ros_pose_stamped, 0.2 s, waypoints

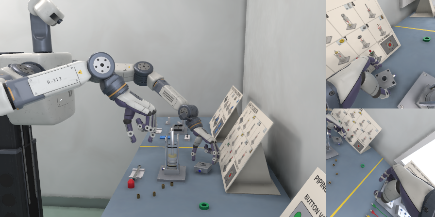R 499 -370 272, 0 0 -100, 99 17 0, 18, tips 16 24 124, 16 70 126, 6 44 74, -10 40 66, -22 40 59. L 691 47 50, -12 -29 -95, -92 38 0, 75, tips 15 -2 124, 23 -92 125, 6 -92 125, -10 -40 66, -21 -39 60. Base. Camera 629 -1146 517, -9 98 -20, 100 9 -1
right_pose: {position: {x: 0.4988, y: -0.3698, z: 0.2725}, orientation: {x: 0.644, y: 0.765, z: 0.001, w: 0.000}}
right_gripper: {position: 0.0177}
right_thumb: {thumb_x: 0.0155, thumb_y: 0.0240, thumb_z: 0.1244}
right_index: {index_x: 0.0155, index_y: 0.0699, index_z: 0.1259}
right_middle: {middle_x: 0.0065, middle_y: 0.0435, middle_z: 0.0738}
right_ring: {ring_x: -0.0097, ring_y: 0.0401, ring_z: 0.0661}
right_little: {little_x: -0.0218, little_y: 0.0396, little_z: 0.0594}
left_pose: {position: {x: 0.6910, y: 0.0466, z: 0.0496}, orientation: {x: 0.548, y: -0.821, z: 0.087, w: 0.132}}
left_gripper: {position: 0.0750}
left_thumb: {thumb_x: 0.0151, thumb_y: -0.0017, thumb_z: 0.1243}
left_index: {index_x: 0.0234, index_y: -0.0917, index_z: 0.1250}
left_middle: {middle_x: 0.0061, middle_y: -0.0917, middle_z: 0.1251}
left_ring: {ring_x: -0.0096, ring_y: -0.0401, ring_z: 0.0665}
left_little: {little_x: -0.0211, little_y: -0.0386, little_z: 0.0597}
base: {forward: 0.0000, left: 0.0000, turn_left: 0.000}

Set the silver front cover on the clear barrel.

right_pose: {position: {x: 0.4992, y: -0.3696, z: 0.2723}, orientation: {x: 0.644, y: 0.765, z: 0.001, w: 0.000}}
right_gripper: {position: 0.0181}
right_thumb: {thumb_x: 0.0155, thumb_y: 0.0237, thumb_z: 0.1245}
right_index: {index_x: 0.0156, index_y: 0.0704, index_z: 0.1258}
right_middle: {middle_x: 0.0064, middle_y: 0.0437, middle_z: 0.0733}
right_ring: {ring_x: -0.0097, ring_y: 0.0400, ring_z: 0.0657}
right_little: {little_x: -0.0217, little_y: 0.0396, little_z: 0.0595}
left_pose: {position: {x: 0.6911, y: 0.0467, z: 0.0305}, orientation: {x: 0.549, y: -0.821, z: 0.088, w: 0.133}}
left_gripper: {position: 0.0744}
left_thumb: {thumb_x: 0.0150, thumb_y: -0.0017, thumb_z: 0.1241}
left_index: {index_x: 0.0234, index_y: -0.0914, index_z: 0.1255}
left_middle: {middle_x: 0.0061, middle_y: -0.0909, middle_z: 0.1251}
left_ring: {ring_x: -0.0097, ring_y: -0.0395, ring_z: 0.0659}
left_little: {little_x: -0.0209, little_y: -0.0385, little_z: 0.0597}
base: {forward: 0.0000, left: 0.0001, turn_left: 0.000}
